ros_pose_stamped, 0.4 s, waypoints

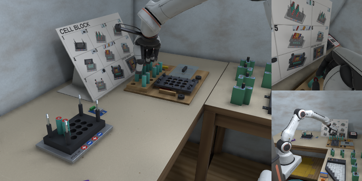R 732 -337 67, 10 6 -99, 55 -84 1, 6, tips 24 47 155, 25 87 157, 9 62 105, -14 57 94, -30 56 85. Base. Camera 173 497 469, 51 -74 -44, -83 -56 0
pose: {position: {x: 0.7317, y: -0.3371, z: 0.0671}, orientation: {x: -0.956, y: -0.286, z: -0.057, w: 0.014}}
gripper: {position: 0.0061}
thumb: {thumb_x: 0.0239, thumb_y: 0.0470, thumb_z: 0.1548}
index: {index_x: 0.0249, index_y: 0.0870, index_z: 0.1567}
middle: {middle_x: 0.0091, middle_y: 0.0618, middle_z: 0.1052}
ring: {ring_x: -0.0139, ring_y: 0.0568, ring_z: 0.0937}
little: {little_x: -0.0300, little_y: 0.0558, little_z: 0.0850}
base: {forward: 0.0000, left: 0.0000, turn_left: 0.000}

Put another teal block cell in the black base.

pose: {position: {x: 0.7318, y: -0.3370, z: 0.0672}, orientation: {x: -0.956, y: -0.286, z: -0.057, w: 0.014}}
gripper: {position: 0.0003}
thumb: {thumb_x: 0.0242, thumb_y: 0.0531, thumb_z: 0.1548}
index: {index_x: 0.0262, index_y: 0.0801, index_z: 0.1569}
middle: {middle_x: 0.0090, middle_y: 0.0620, middle_z: 0.1056}
ring: {ring_x: -0.0140, ring_y: 0.0568, ring_z: 0.0939}
little: {little_x: -0.0296, little_y: 0.0558, little_z: 0.0850}
